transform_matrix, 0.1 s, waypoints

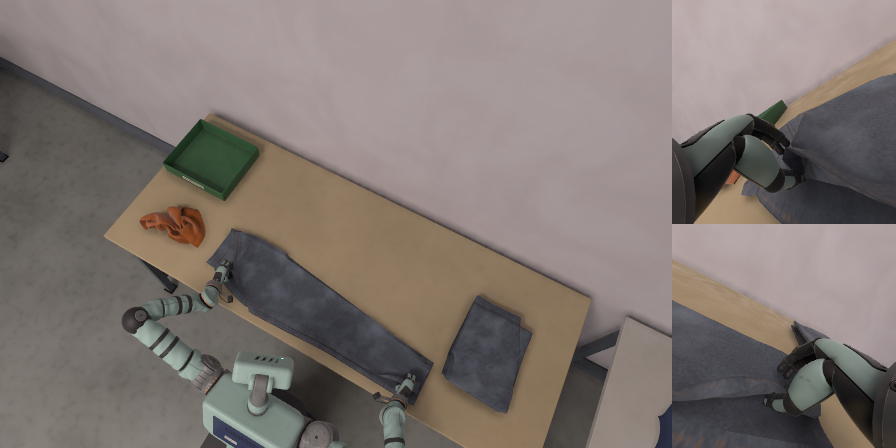R 475 -402 839, 39 21 -90, 88 -36 30, 32, tips 13 17 104, 18 61 105, 3 62 105. L 522 429 840, 50 -1 -86, -79 -42 -45, 34, tips 12 -17 104, 17 -64 104, 4 -62 105. Base. Camera 102 -274 2741, 39 20 -90, 48 -88 2
right matrix: 0.260 0.883 0.392 0.475 0.908 -0.362 0.212 -0.402 0.329 0.300 -0.895 0.839; gripper: 0.032; thumb: 0.013 0.017 0.104; index: 0.018 0.061 0.105; middle: 0.003 0.062 0.105
left matrix: 0.359 -0.787 0.502 0.522 -0.907 -0.420 -0.010 0.429 0.219 -0.452 -0.865 0.840; gripper: 0.034; thumb: 0.012 -0.017 0.104; index: 0.017 -0.064 0.104; middle: 0.004 -0.062 0.105
base: 0.000 0.000 0.000

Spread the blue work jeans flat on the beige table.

right matrix: 0.265 0.878 0.399 0.473 0.905 -0.369 0.211 -0.402 0.332 0.305 -0.892 0.842; gripper: 0.033; thumb: 0.013 0.016 0.105; index: 0.017 0.063 0.105
left matrix: 0.360 -0.790 0.497 0.521 -0.907 -0.421 -0.011 0.429 0.218 -0.446 -0.868 0.843; gripper: 0.032; thumb: 0.013 -0.017 0.105; index: 0.018 -0.062 0.105; middle: 0.004 -0.062 0.106
base: -0.001 0.000 0.000
